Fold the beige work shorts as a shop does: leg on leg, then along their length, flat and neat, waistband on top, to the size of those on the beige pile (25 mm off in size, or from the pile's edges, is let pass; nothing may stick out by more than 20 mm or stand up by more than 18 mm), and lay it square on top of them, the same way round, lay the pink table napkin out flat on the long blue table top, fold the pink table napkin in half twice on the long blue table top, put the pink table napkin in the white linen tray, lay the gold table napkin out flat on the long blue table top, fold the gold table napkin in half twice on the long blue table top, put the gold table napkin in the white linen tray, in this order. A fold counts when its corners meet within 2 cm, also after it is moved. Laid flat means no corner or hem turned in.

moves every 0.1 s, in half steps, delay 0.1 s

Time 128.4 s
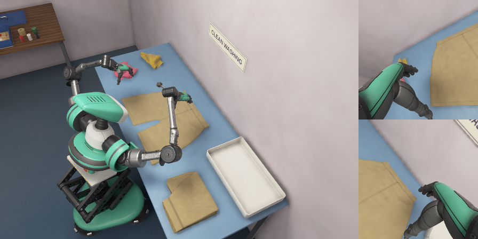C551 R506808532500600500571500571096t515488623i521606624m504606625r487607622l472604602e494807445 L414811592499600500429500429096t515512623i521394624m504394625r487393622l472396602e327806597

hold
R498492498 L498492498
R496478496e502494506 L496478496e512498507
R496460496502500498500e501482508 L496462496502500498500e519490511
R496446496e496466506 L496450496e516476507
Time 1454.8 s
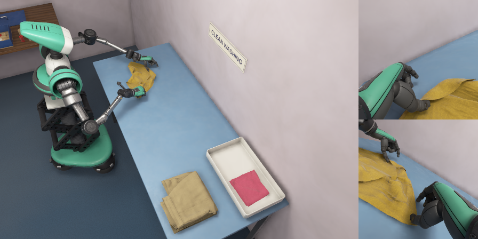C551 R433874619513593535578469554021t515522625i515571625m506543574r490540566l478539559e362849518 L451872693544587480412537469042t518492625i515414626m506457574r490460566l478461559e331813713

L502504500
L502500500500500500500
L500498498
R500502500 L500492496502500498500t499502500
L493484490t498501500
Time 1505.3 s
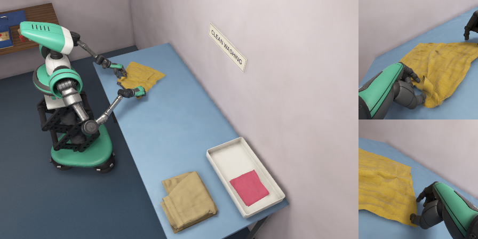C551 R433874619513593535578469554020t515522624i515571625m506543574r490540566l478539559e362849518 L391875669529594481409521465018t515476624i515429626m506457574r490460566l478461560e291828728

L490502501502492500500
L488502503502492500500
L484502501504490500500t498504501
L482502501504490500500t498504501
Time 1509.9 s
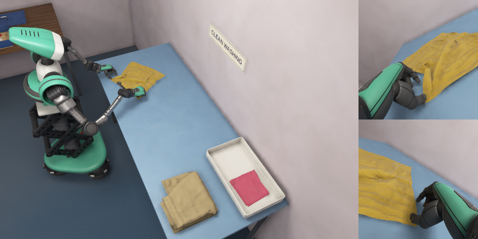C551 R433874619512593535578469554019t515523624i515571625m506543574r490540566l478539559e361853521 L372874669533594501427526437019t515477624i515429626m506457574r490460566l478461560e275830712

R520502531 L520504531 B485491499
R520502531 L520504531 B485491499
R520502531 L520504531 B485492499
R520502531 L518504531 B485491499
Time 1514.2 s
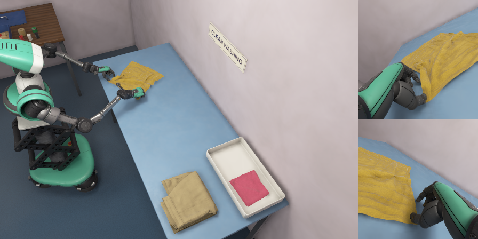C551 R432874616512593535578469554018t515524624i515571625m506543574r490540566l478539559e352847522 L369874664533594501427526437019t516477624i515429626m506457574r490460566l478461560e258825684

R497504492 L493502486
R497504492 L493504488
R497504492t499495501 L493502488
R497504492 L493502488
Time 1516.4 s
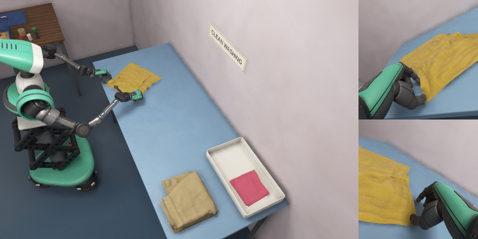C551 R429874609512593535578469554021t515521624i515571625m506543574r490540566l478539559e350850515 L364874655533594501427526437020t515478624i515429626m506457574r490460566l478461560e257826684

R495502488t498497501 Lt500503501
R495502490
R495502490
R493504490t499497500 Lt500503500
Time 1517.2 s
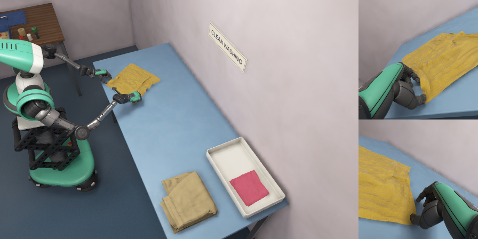C551 R426874605512593535578469554021t515522624i515571625m506543574r490540566l478539559e348851511 L364874655533594501427526437019t515477624i515429626m506457574r490460566l478461560e257826684

hold
R500502498t499498500
hold
L500500502
R500496500 L500498502t500502501
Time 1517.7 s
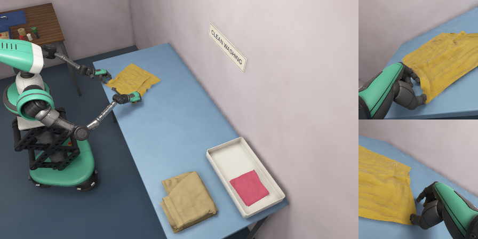C551 R426874604512593535578469554021t515522624i515571625m506543574r490540566l478539559e348851510 L364874655533594501427526437019t515477624i515429626m506457574r490460566l478461560e257826684

R500492500 L498492502
R502484500t499499501 L496486502
R500478500t501501500 L494480504t499499500
R498476498t501502500 L492476507
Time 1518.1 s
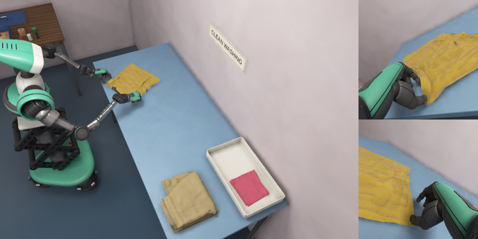C551 R426872604512593534578470554023t514520625i515571625m506543574r490540566l478539559e349851510 L363873656533595501427526437021t516479625i515429626m506457574r490460566l478461560e256826684

R498476494 L491476509t500498499
R497476490 L491478509
R495478490t500501500 L490478507
R495482488 L488480507
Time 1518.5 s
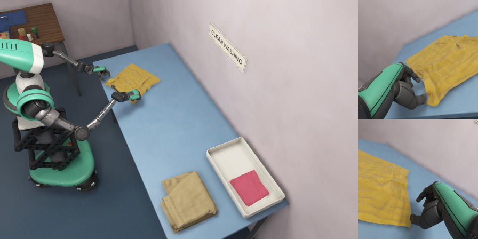C551 R426867603513593535578469554021t515522625i515571625m506543574r490540566l478539559e349850509 L362868658533594501427526437019t515477624i515429626m506457574r490460566l478461560e254823685

R495486490 L490484507
R497490492 L492490505
R498494496 L496494504
R500496498
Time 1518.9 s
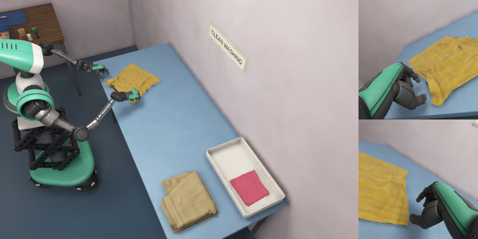C551 R425865601513593535578469554020t515522625i515571625m506543574r490540566l478539559e349850507 L360865659533594501427526437019t515477624i515429626m506457574r490460566l478461560e252821686

L500498500
hold
hold
R500500502 L504500502
L508500503500502498500
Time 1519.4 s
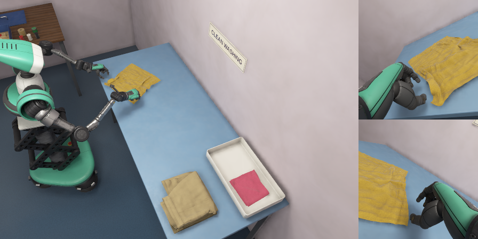C551 R425864601512593535578469554020t515522625i515571625m506543574r490540566l478539559e349850507 L360865659533594501427526437019t515477624i515429626m506457574r490460566l478461560e251821686

R502502506 L514500503500504496500
R505504508 L516502505502506496500
R505506510500500498500 L522502507502506496500
R507506510 L525504508502506496500
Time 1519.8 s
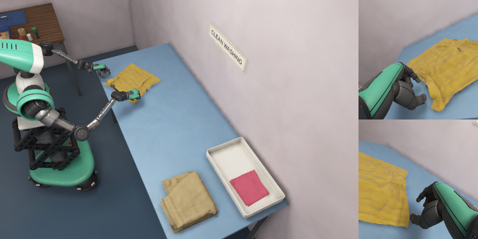C551 R426865602512593535578469554020t515522625i515571625m506543574r490540566l478539559e350850508 L363865660535594501426528439019t515477624i515429626m506457574r490460566l478461560e252821686

R507506510 L527504508504508494500
R507506510 L525504508503510492500
R505510510 L524506506503510492500
R505510510 L524508504503510492500
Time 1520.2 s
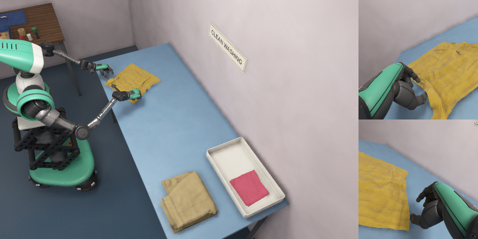C551 R427866604513593534578469554020t515522625i515571625m506543574r490540566l478539559e350849510 L368866662539592500424532444019t515477624i515429626m506457574r490460566l478461560e254822686

R505514510 L522514503501508492500
R503518510 L520518501502506494500
R501518508 L516518499e512506497
R500516504 L510518497500502498500
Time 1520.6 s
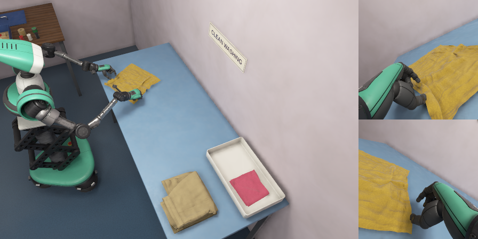C551 R428870607513593534578469554020t515522625i515571625m506543574r490540566l478539559e350850512 L374869662543590499422537449019t515477624i515429626m506457574r490460566l478461560e255825685

R500510502 L504514498
R500506502 L500512498
R500504500
hold
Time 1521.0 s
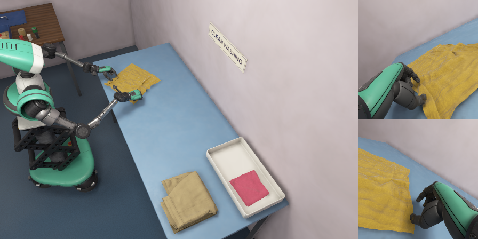C551 R428872607513593535578469554020t515522625i515571625m506543574r490540566l478539559e350850513 L375872662544590499422537450019t515477624i515429626m506457574r490460566l478461560e256826684

L500500500
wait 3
R500502500
R500504500
hold
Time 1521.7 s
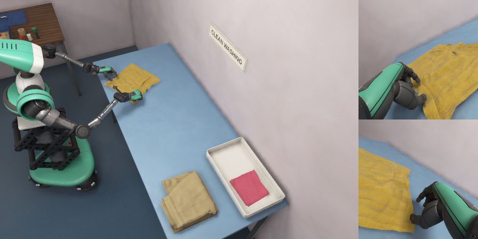C551 R428873607513593535578469554020t515522625i515571625m506543574r490540566l478539559e349850513 L375872662544590499422537450019t515477624i515429626m506457574r490460566l478461560e256826684

R498502500
R498502500
hold
hold
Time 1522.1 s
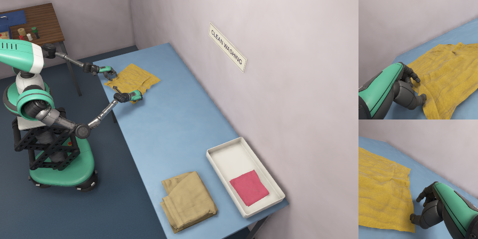C551 R428873607513593534578469554020t515522625i515571625m506543574r490540566l478539559e349851513 L375872662544590499422537450019t515477624i515429626m506457574r490460566l478461560e256826684

R500500500
R500502500
R500502500
R500502500
R500502500
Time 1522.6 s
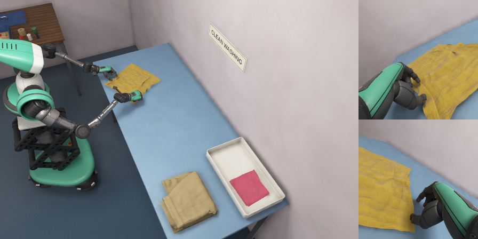C551 R428874607513593534578469554020t515522625i515571625m506543574r490540566l478539559e349851513 L375872662544590499422537450019t515477624i515429626m506457574r490460566l478461560e256826684

R500504500
hold
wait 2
Rt500499500 L502502500
R500504500
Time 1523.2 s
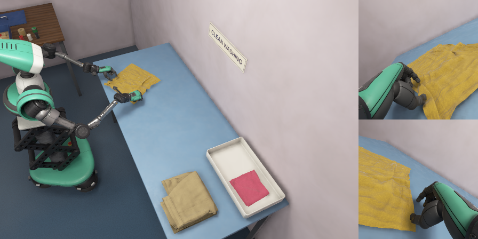C551 R428874607513593535578469554019t515523624i515571625m506543574r490540566l478539559e349851513 L375872662544590499422538450019t515477624i515429626m506457574r490460566l478461560e256826684

L500504498
hold
R500502500t500498500 L500504500
hold
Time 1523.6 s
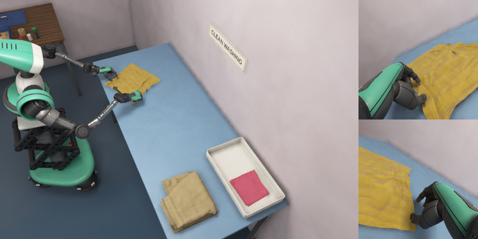C551 R428874607513593535578469554019t515523624i515571625m506543574r490540566l478539559e349851513 L375872662544590499422538450019t515477624i515429626m506457574r490460566l478461560e257826684

hold
R500504500t500497500
hold
R500502500
R500502500t500497501 L500502500
hold
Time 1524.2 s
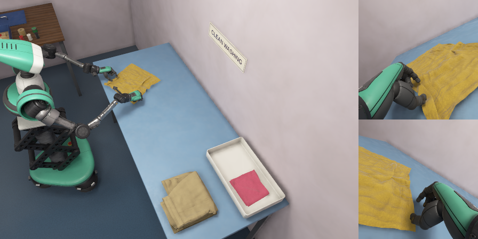C551 R428874607513593534578469554019t515523624i515571625m506543574r490540566l478539559e349851513 L375873662544590499422538450019t515477624i515429626m506457574r490460566l478461560e257826684

R500504500 L500502500
L500504500
R500504500
Rt499496501 L500504500
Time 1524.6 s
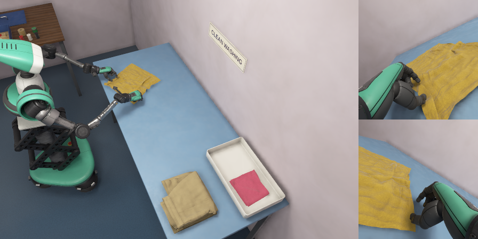C551 R428874607513593535578469554019t515523624i515571625m506543574r490540566l478539559e349851513 L375874662544590499422537450019t515477624i515429626m506457574r490460566l478461560e257827684

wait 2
R500504500
Lt499500501
hold
Lt499501501
Rt499496500
L502504502t499502500
hold
L500504500
L500502500
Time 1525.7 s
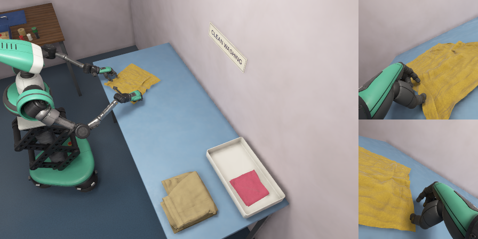C551 R428874607513593535578469554020t515522624i515571625m506543574r490540566l478539559e349851513 L375874662544590499422537449017t515475624i515429626m506457574r490460566l478461560e257827684

Rt499496501 Lt499503500
hold
Lt498504500
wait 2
Rt499495500 L498502500
L496502502
L492502505
L492502507
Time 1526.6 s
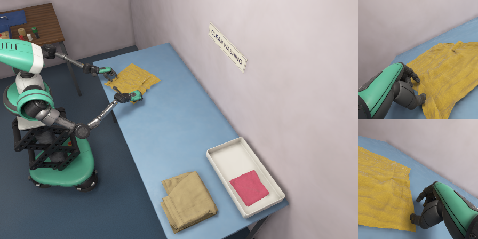C551 R428874607513593535578469554020t515522624i515571625m506543574r490540566l478539559e349851513 L374874662544590499422537449018t515476624i515429626m506457574r490460566l478461560e256827684

L492504505t499504501
L492502505
L490502505
Rt499496500 L492502505t498505501
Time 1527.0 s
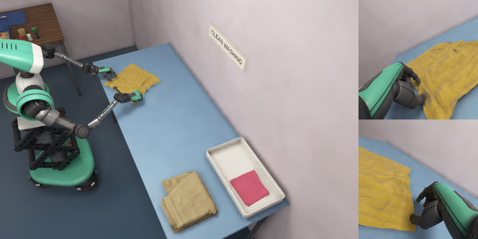C551 R428874607513593535578469554021t515522624i515571625m506543574r490540566l478539559e349851513 L372874663544590499422537449018t516476624i515429626m506457574r490460566l478461560e254826684

L492502505
L492502507
L492504507
Rt499497501 L492504505
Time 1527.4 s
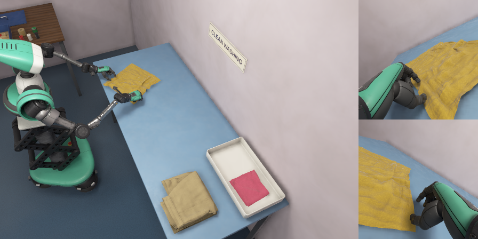C551 R428874607513593535578469554021t515522624i515571625m506543574r490540566l478539559e349851513 L371874664544590499422537449019t516477625i515429626m506457574r490460566l478461560e253825685

L490502505t497505500
L490502505
L494502504
hold
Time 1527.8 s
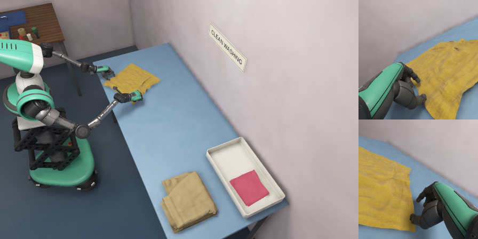C551 R428874607513593535578469554020t515522624i515571625m506543574r490540566l478539559e349851513 L369874665544590499422537449019t515477624i515429626m506457574r490460566l478461560e251824685

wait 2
R500498500 L500498502
R500492500 L500492502
R500484500500500498500 L500482500502500500500
R498476502500498496500t500502500i500499500 L500474498502498500500t499500500
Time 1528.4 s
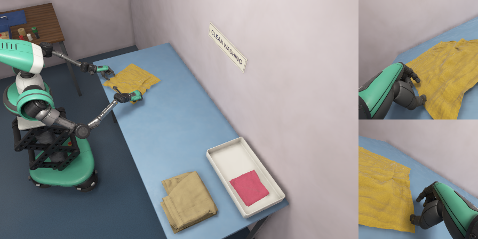C551 R428874607513593534578469554023t514520625i515571625m506543574r490540566l478539559e349851513 L369873665544590499422537449022t514480625i515429626m506457574r490460566l478461560e250824685

R497472508500494494500i499500500 L496472500506492502500t502497500
R493472516501492490500t501503499i500499500 L492474501510486503500t502496500
R492474525501492488500i499500500 L490476501510486503500
R490478527501494490500t500501500 L490478501508488503500
